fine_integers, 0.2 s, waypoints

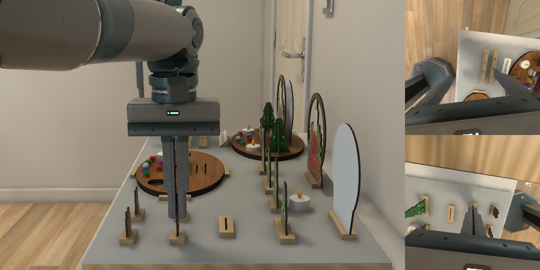R 467 -432 67, 0 0 -100, -91 42 0, 3. L 649 121 136, 0 0 -100, 98 -17 0, 128. Camera 247 -1041 343, 39 89 -24, 92 -40 -2
46685,-43246,6670,-16925,26452,26,259,64944,12131,13567,-24039,-20164,-16,12774

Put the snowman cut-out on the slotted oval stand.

47117,-41769,10745,-16936,26460,10,0,64931,12156,13576,-24049,-20169,-5,12774
